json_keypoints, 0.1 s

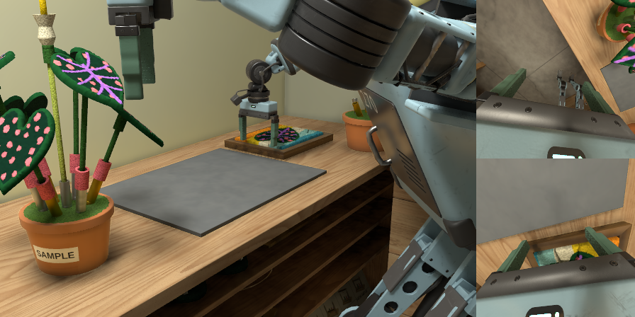R 297 -579 58, 1 0 -100, 73 -68 0, 110. L 512 305 373, -1 -1 -100, 0 -100 1, 110. Base. Camera 412 973 470, -3 -96 -29, -100 4 -2
{"right": {"points": [295.7, -579.8, 177.8, 249.4, -535.0, 57.5, 344.6, -623.5, 58.1]}, "left": {"points": [512.8, 305.4, 492.9, 512.2, 239.7, 373.2, 512.2, 369.7, 372.5]}, "base": [0.0, 0.0, 0.000]}

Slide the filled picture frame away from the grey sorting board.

{"right": {"points": [296.1, -579.1, 162.1, 249.3, -535.2, 41.7, 344.5, -623.7, 42.6]}, "left": {"points": [512.8, 305.3, 492.9, 512.2, 239.6, 373.3, 512.2, 369.6, 372.6]}}
